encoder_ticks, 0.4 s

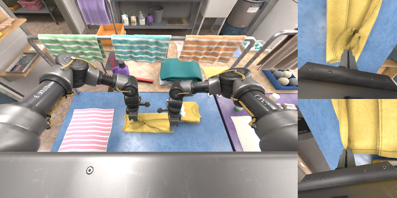R joints 68 17 -113 89 -68 4 73, 344 -147 900, -44 1 -90, 90 -1 -44, 3. L joints 76 9 -118 92 -61 -6 83, 401 90 922, -17 0 -99, -99 1 17, 3. Torso joints 945. Base. Head 0 58. Camera 119 0 1626, 53 0 -85, 0 -100 0
2820,2237,764,3056,1276,2097,2873,3,2908,2145,703,3095,1349,1985,2989,3,945,0,0,2048,2047,2709

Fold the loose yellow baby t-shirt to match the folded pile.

2812,2219,757,2994,1268,2149,2834,0,2894,2132,683,3036,1372,2017,2950,0,946,0,0,2048,2048,2708
